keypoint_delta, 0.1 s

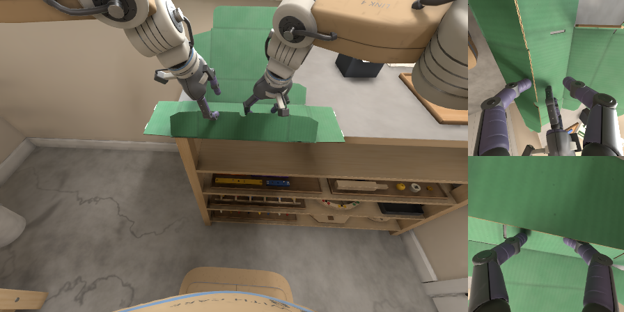R 83 372 457, -8 93 36, -98 -1 -21, 53, tips 0 -36 146, 0 34 146. L -46 313 418, 29 87 40, 4 -43 90, 47, tips 0 33 146, 0 -30 146. Base. Head 3 52. Camera 391, 0 79 61, 100 0 0

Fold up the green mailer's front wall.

R499509499469500491534502505t500515497i500478495 L492492471499511483500499492t500500500i500506499 B500500500
